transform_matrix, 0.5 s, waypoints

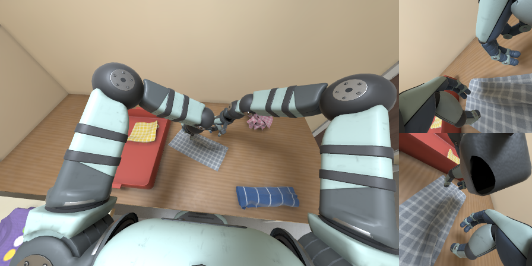R 518 -40 87, -15 -10 -98, 61 77 -18, 35, tips 13 15 105, 20 63 105, 5 62 106, -8 34 55. L 494 89 88, -10 8 -99, -90 -44 6, 35, tips 13 -16 104, 20 -63 105, 5 -63 105, -8 -34 55. Base. Head 5 55. Camera 127 6 638, 57 5 -82, 9 -100 0
right matrix: -0.774 0.614 -0.154 0.518 0.631 0.769 -0.104 -0.040 0.055 -0.178 -0.983 0.087; gripper: 0.035; thumb: 0.013 0.015 0.105; index: 0.020 0.063 0.105; middle: 0.005 0.062 0.106; ring: -0.008 0.034 0.055
left matrix: 0.432 -0.896 -0.105 0.494 -0.894 -0.441 0.083 0.089 -0.120 0.058 -0.991 0.088; gripper: 0.035; thumb: 0.013 -0.016 0.104; index: 0.020 -0.063 0.105; middle: 0.005 -0.063 0.105; ring: -0.008 -0.034 0.055
base: 0.000 0.000 0.000
head: 0.088 0.961

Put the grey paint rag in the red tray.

right matrix: -0.953 0.278 -0.118 0.534 0.276 0.960 0.038 0.015 0.124 0.004 -0.992 0.066; thumb: 0.012 0.015 0.104; index: 0.020 0.063 0.106; middle: 0.005 0.063 0.106; ring: -0.008 0.033 0.055
left matrix: 0.820 -0.564 0.098 0.426 -0.561 -0.826 -0.065 0.064 0.118 -0.001 -0.993 0.066
